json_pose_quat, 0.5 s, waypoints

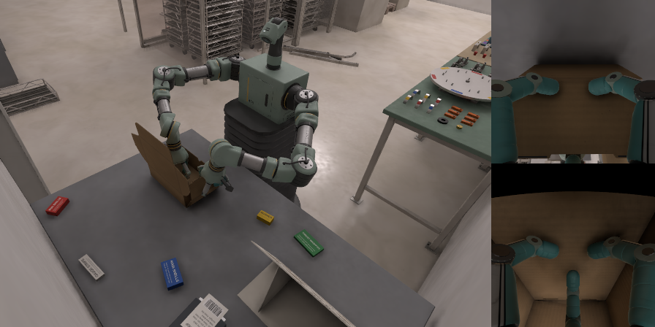R 527 -34 5, 1 20 -98, -88 47 9, 39, tips 0 -28 133, 24 14 132, -24 14 133. L 523 152 90, 2 -34 -94, 85 50 -17, 40, tips 0 29 132, 25 -13 132, -23 -13 133. Base. Camera 1033 838 976, -54 -51 -67, -72 69 5
{"right": {"position": [0.527, -0.034, 0.005], "rotation": [0.053, -0.507, 0.856, 0.085], "gripper": 0.039, "thumb": [0.000, -0.028, 0.133], "index": [0.024, 0.014, 0.132], "middle": [-0.024, 0.014, 0.133]}, "left": {"position": [0.523, 0.152, 0.090], "rotation": [0.092, 0.480, 0.860, -0.148], "gripper": 0.040, "thumb": [0.000, 0.029, 0.132], "index": [0.025, -0.013, 0.132], "middle": [-0.023, -0.013, 0.133]}, "base": [0.000, 0.000, 0.000]}

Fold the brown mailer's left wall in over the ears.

{"right": {"position": [0.526, -0.035, -0.007], "rotation": [0.052, -0.510, 0.854, 0.090], "gripper": 0.052, "thumb": [0.000, -0.033, 0.135], "index": [0.038, 0.018, 0.139]}, "left": {"position": [0.524, 0.094, 0.098], "rotation": [0.014, 0.487, 0.873, -0.020], "gripper": 0.053, "thumb": [0.000, 0.035, 0.132], "index": [0.031, -0.019, 0.132], "middle": [-0.028, -0.016, 0.133]}}
